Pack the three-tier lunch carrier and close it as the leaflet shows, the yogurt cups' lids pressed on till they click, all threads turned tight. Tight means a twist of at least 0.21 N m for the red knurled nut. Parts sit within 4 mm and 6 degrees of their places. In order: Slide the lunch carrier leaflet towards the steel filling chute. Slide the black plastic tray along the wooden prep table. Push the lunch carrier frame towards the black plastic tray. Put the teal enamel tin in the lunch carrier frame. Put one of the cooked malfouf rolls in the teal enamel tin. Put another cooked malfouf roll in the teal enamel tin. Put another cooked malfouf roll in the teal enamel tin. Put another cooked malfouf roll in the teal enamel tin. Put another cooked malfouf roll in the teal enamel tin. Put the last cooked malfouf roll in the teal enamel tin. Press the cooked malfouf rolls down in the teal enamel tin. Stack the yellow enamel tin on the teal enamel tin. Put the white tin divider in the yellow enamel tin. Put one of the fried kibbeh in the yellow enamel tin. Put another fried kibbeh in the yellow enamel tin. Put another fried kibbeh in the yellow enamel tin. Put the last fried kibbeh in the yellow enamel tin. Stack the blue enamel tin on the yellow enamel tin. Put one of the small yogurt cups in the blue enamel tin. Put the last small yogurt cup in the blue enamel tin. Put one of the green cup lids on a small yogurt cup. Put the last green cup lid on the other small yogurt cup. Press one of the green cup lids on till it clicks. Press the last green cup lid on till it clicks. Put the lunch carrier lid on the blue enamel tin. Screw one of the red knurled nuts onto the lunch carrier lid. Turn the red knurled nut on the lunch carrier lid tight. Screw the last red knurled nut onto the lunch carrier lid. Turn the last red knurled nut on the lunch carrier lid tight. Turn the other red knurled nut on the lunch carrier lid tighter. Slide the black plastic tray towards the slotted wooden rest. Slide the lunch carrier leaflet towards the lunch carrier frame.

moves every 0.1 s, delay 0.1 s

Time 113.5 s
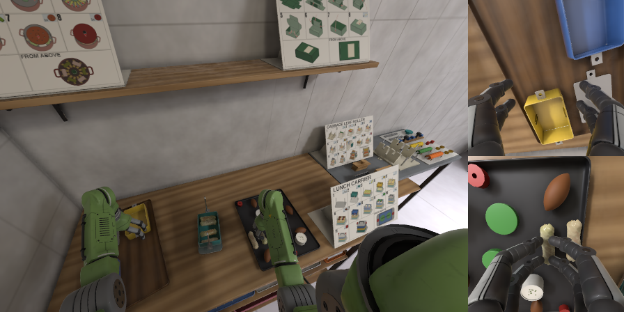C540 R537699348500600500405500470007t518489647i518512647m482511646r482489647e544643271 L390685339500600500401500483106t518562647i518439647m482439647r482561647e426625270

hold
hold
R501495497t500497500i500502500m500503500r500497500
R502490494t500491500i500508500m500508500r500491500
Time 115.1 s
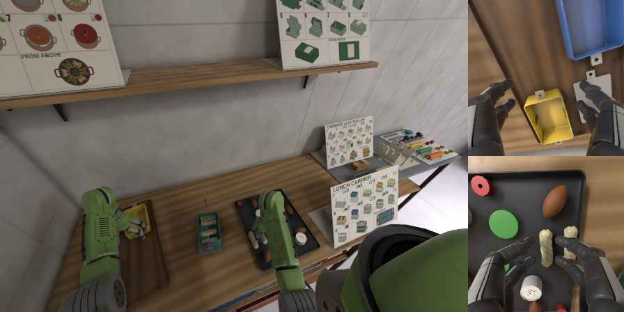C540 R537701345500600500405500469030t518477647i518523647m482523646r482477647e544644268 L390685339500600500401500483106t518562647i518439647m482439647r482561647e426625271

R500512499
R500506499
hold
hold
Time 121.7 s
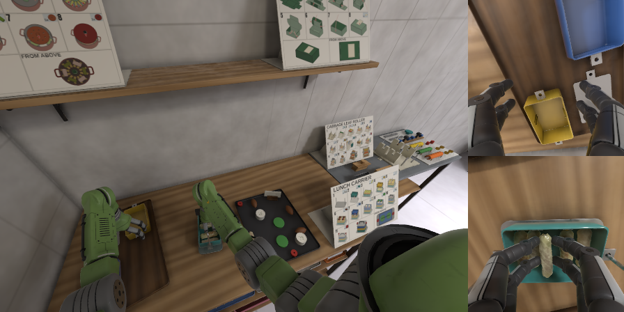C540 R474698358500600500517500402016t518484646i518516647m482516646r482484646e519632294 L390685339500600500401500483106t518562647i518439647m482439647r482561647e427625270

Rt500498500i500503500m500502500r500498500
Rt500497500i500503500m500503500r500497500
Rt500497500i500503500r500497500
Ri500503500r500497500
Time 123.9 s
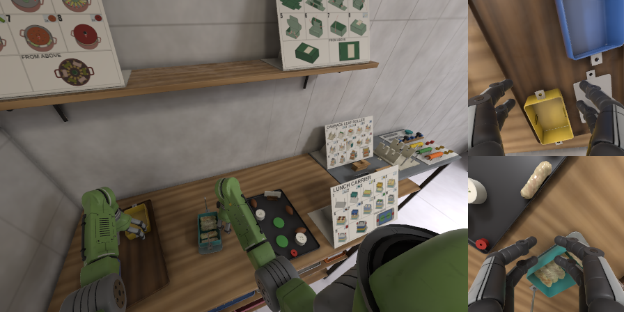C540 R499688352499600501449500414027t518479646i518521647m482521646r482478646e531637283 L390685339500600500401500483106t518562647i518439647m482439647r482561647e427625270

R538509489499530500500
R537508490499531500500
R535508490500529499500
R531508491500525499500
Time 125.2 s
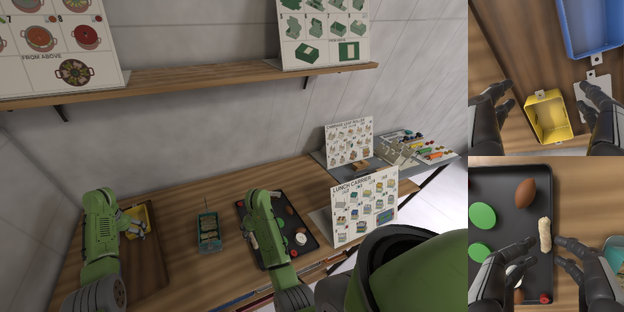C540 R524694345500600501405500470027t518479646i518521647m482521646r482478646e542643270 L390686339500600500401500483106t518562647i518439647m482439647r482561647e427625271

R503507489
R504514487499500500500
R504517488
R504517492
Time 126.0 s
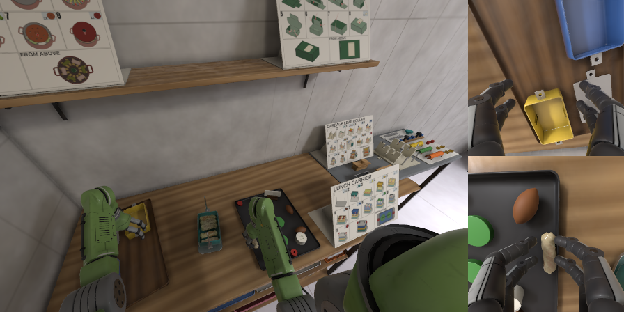C540 R528701340500600500405500470027t518479646i518521647m482521646r482478646e543645265 L390684339500600500401500483106t518562647i518439647m482439647r482561647e426625271

R514500503
R508501501
R501502500
R498504499
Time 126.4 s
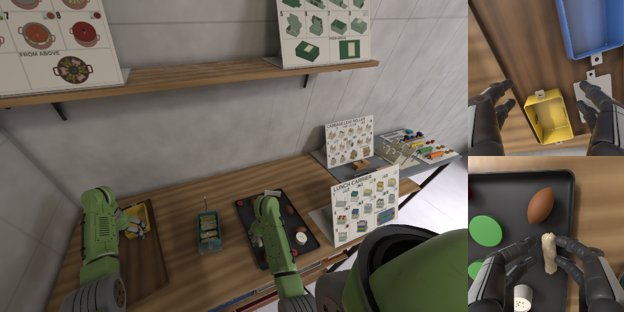C540 R532702342500600500405500470027t518479646i518521647m482521646r482478646e544645265 L390684339500600500401500483106t518562647i518439647m482439647r482561647e426625271

R497506498
R498504498m500501501
hold
hold
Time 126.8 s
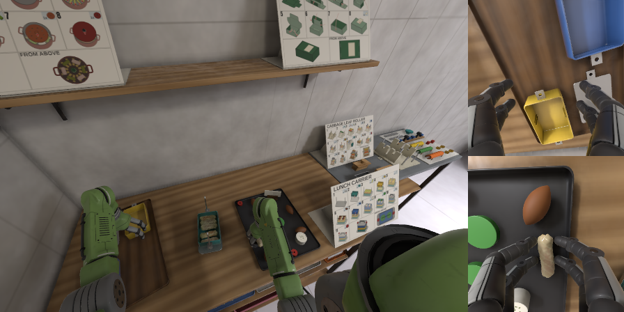C540 R532703341500600500405500470027t518479646i518521647m482522647r482478646e544645265 L390684339500600500401500483106t518562647i518439647m482439647r482561647e426625271

Rt500502501i500497500m500497500r500502501
Rt500504501i500494500m500494500r500504501
Rt500504500r500505500
Rt500506500i500494500m500494500r500506500
Rt500501500i500499500m500494500r500506500
Rt500503499i500496498m500496498r500504498
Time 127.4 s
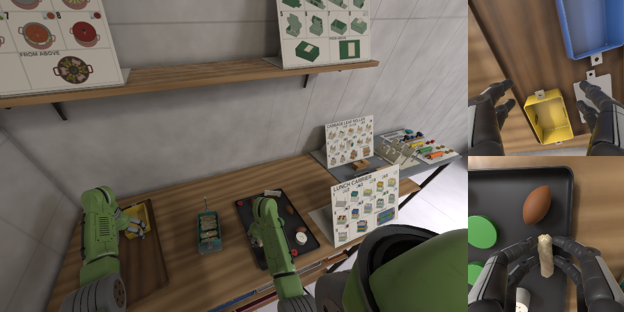C540 R532703341500600500405500470019t518482647i518517647m482518647r482482647e544645265 L390684339500600500401500483106t518562647i518439647m482439647r482561647e426625271

Rt500505498i500491497m500492497r500507497
hold
R500498499i500493497
R500493499i500494498m500494498
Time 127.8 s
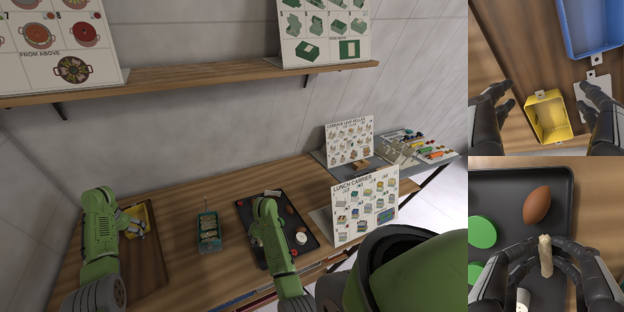C540 R532703341500600500405500470016t518483647i518515646m482515647r482483647e544645265 L390684339500600500401500483106t518562647i518439647m482439647r482561647e426625271

R500486499i500495498
R500475500500499500500t500504498
R499466502500498500500
R495469508500494500500
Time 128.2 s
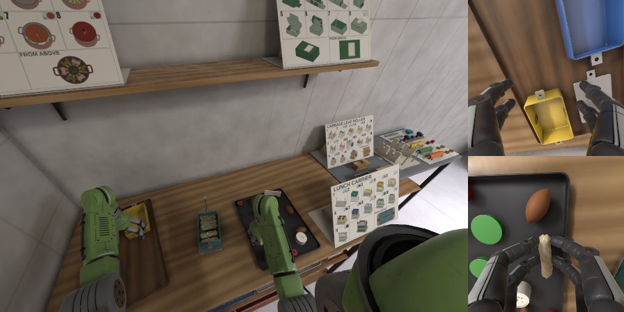C540 R531695342500600500405500469015t518484646i518515646m482515646r482484646e543643266 L390684339500600500401500483106t518562647i518439647m482439647r482561647e426625271

R489477515500488500500
R481485525500481500500
R475490532500475500500
R469492531500472500500
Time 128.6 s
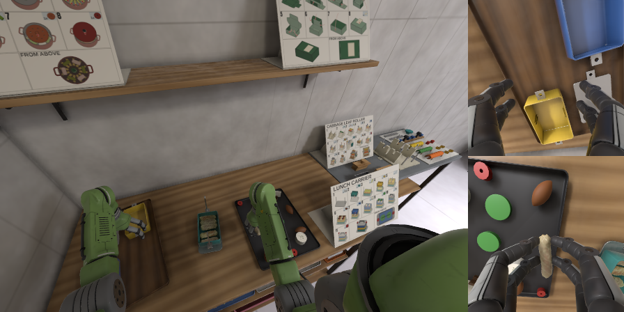C540 R527687348500600500412500453015t518484646i518515646m482515646r482484646e541640274 L390684339500600500401500483106t518562647i518439647m482439647r482561647e426625271

R465492524500470500500
R460494512500469501500
R456496502501469501500
R452497494501469501500
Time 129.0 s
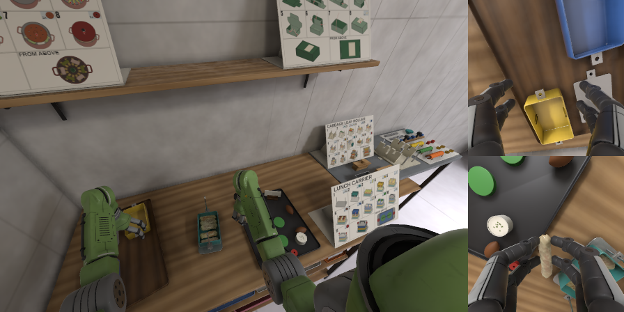C540 R509684358500600499445499416015t518484646i518515646m482515646r482484646e533634287 L390684338500600500401500483106t518562647i518439647m482439647r482561647e427625270

R450498488501469501500
R450499487501470501500
R452500488500471501500
R459499490500475501500
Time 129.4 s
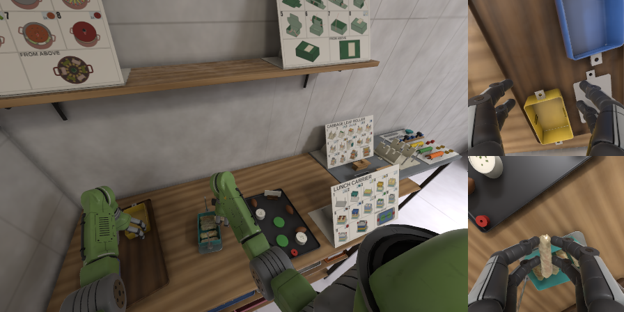C540 R490684356500600500483500401015t518484646i518515646m482515646r482484646e527633289 L390684339500600500401500483106t518562647i518439647m482439647r482561647e427625270

R467499491500480501500
R478499493500486501500
R488499495500491501500
R495499497
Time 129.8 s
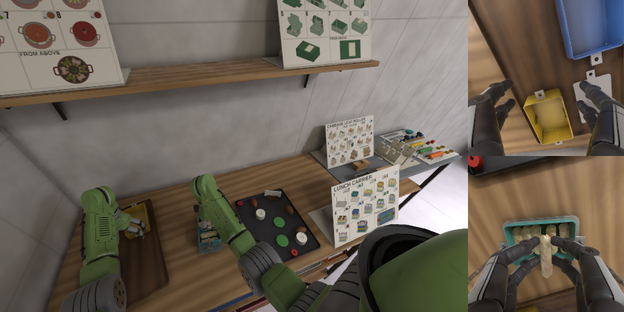C540 R475684352500600500514500401015t518484646i518515646m482515646r482484646e520630290 L390684339500600500401500483106t518562647i518439647m482439647r482561647e427625270

hold
hold
hold
hold
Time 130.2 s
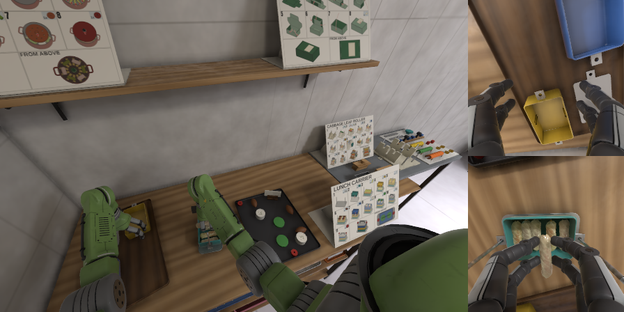C540 R473684352500600500518500402015t518484646i518515646m482515646r482484646e520630290 L390684339500600500401500483106t518562647i518439647m482439647r482561647e427625270

R503505500
R505512500
R506521500501500500500
R506527500
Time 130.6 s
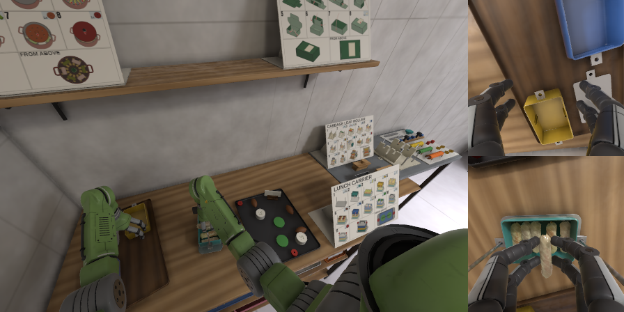C540 R474687352500600499517499402015t518484646i518515646m482515646r482484646e520631290 L390684339500600500401500483106t518562647i518439647m482439647r482561647e427625270

R505524500
R502516499
R501508499
hold
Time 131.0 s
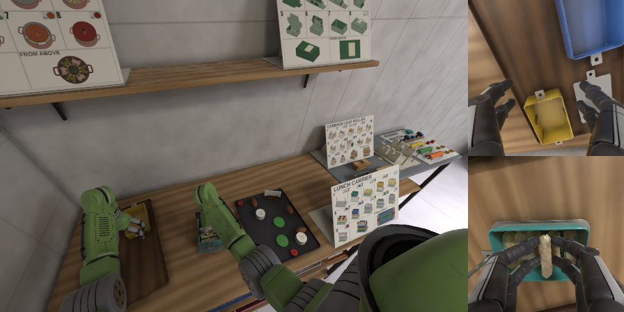C540 R476697352500600500517500402015t518484646i518515646m482515646r482484646e521634289 L390684339500600500401500483106t518562647i518439647m482439647r482561647e427625270

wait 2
Rt500502499i500498499m500497499r500503499
Rt500499500i500499500m500499500r500501500
Ri500501500m500501500r500499500
Rt500498500i500502500m500502500r500498500
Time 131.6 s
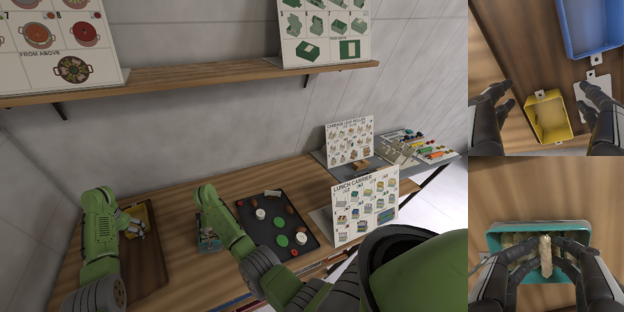C540 R476697352500600500517500402016t518483646i518515646m482515647r482483647e521634289 L390684339500600500401500483106t518562647i518439647m482439647r482561647e427625270

Rt500498500i500503500m500502500r500498500
Rt500498500m500502500r500498500
hold
Ri500502500m500503500
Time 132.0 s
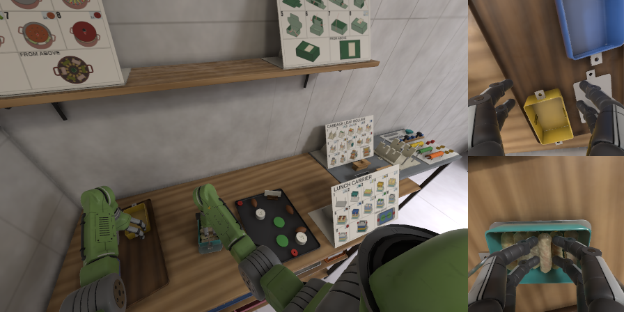C540 R476697352500600500517500402021t518480646i518518646m482518647r482481647e521634289 L390684339500600500401500483106t518562647i518439647m482439647r482561647e427625270

Ri500502500r500499500
hold
R501497499
R501491499i500501500
R501482499
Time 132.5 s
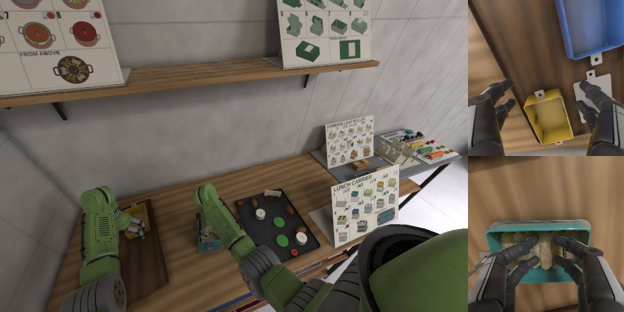C540 R476696352500600500517500402024t518480646i518520646m482520647r482480647e521634289 L390684339500600500401500483106t518562647i518439647m482439647r482561647e427625270

R501471499
R498468499
R493473500t500499500
R484483500
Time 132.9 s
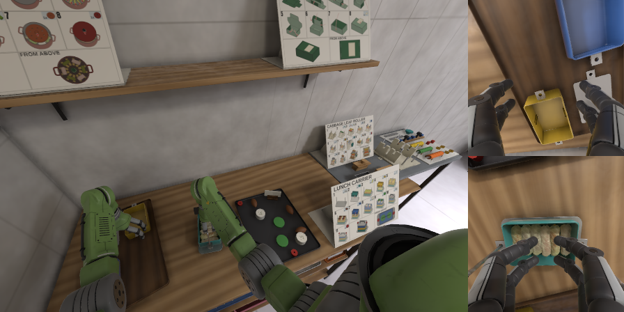C540 R474684352500600501517501402024t518480646i518520646m482520647r482480647e520631290 L390684339500600500401500483106t518562647i518439647m482439647r482561647e427625270

R475495501
R475502502
R481503501500499500500
R490502500
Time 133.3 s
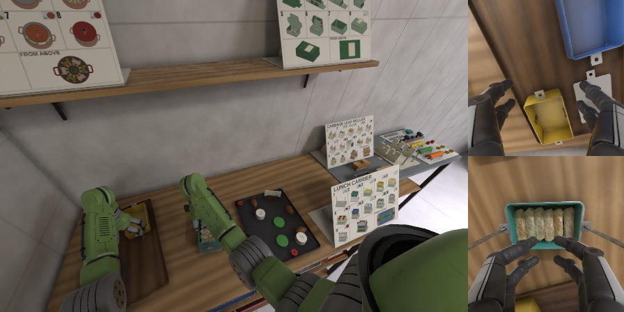C540 R465683353500600500518500402025t518479646i518520646m482520647r482480647e515628293 L390684339500600500401500483106t518562647i518439647m482439647r482561647e427625270

hold
R501499498
hold
hold
